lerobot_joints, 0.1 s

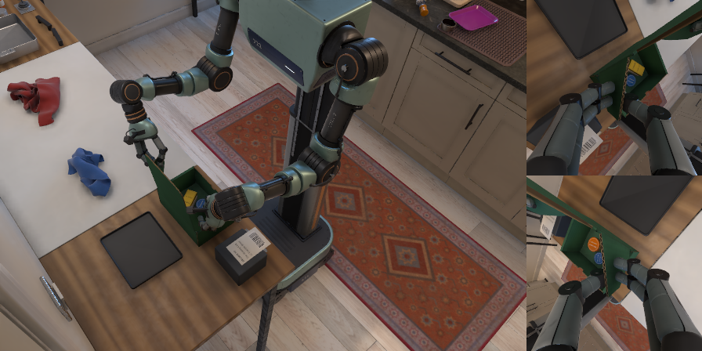R joints 12 0 99 32 -107 66, 492 -117 184, 1 51 -86, 58 -71 -41, 0, tips 0 -9 146, 12 7 146, -12 8 147. L joints 11 2 101 35 -107 68, 488 131 185, 2 -51 -86, -56 -72 42, 0, tips 0 9 145, 12 -7 146, -12 -9 147. Torso joints 921. Base. Camera 844 720 1281, -42 -43 -80, -77 64 5
{"right_j1.pos": 12.4, "right_j2.pos": -0.3, "right_j3.pos": 99.1, "right_j4.pos": 31.8, "right_j5.pos": -107.1, "right_j6.pos": 65.6, "right_grip.pos": 0, "right_thumb_x.pos": 0.0, "right_thumb_y.pos": -9.0, "right_thumb_z.pos": 145.8, "right_index_x.pos": 11.5, "right_index_y.pos": 6.9, "right_index_z.pos": 145.6, "right_middle_x.pos": -11.5, "right_middle_y.pos": 8.1, "right_middle_z.pos": 147.1, "left_j1.pos": 11.2, "left_j2.pos": 2.4, "left_j3.pos": 100.6, "left_j4.pos": 34.8, "left_j5.pos": -106.5, "left_j6.pos": 67.5, "left_grip.pos": 0, "left_thumb_x.pos": 0.0, "left_thumb_y.pos": 8.9, "left_thumb_z.pos": 145.2, "left_index_x.pos": 11.5, "left_index_y.pos": -6.9, "left_index_z.pos": 145.9, "left_middle_x.pos": -11.5, "left_middle_y.pos": -8.9, "left_middle_z.pos": 146.6, "t1.pos": 920.7, "forward.pos": 0.0, "left.pos": 0.0, "turn_left.pos": 0.0}

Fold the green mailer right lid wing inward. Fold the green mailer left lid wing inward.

{"right_j1.pos": 12.0, "right_j2.pos": -1.4, "right_j3.pos": 99.1, "right_j4.pos": 31.0, "right_j5.pos": -107.1, "right_j6.pos": 74.7, "right_grip.pos": 0, "right_thumb_x.pos": 0.0, "right_thumb_y.pos": -0.1, "right_thumb_z.pos": 141.7, "right_index_x.pos": 11.5, "right_index_y.pos": 3.6, "right_index_z.pos": 144.8, "right_middle_x.pos": -11.5, "right_middle_y.pos": -1.1, "right_middle_z.pos": 143.6, "left_j1.pos": 10.8, "left_j2.pos": 1.0, "left_j3.pos": 100.6, "left_j4.pos": 33.6, "left_j5.pos": -106.6, "left_j6.pos": 76.7, "left_grip.pos": 0, "left_thumb_x.pos": 0.0, "left_thumb_y.pos": 0.1, "left_thumb_z.pos": 141.4, "left_index_x.pos": 11.5, "left_index_y.pos": -3.0, "left_index_z.pos": 144.8, "left_middle_x.pos": -11.5, "left_middle_y.pos": -0.4, "left_middle_z.pos": 143.6, "t1.pos": 920.4, "forward.pos": 0.2, "left.pos": -0.2, "turn_left.pos": 0.0}
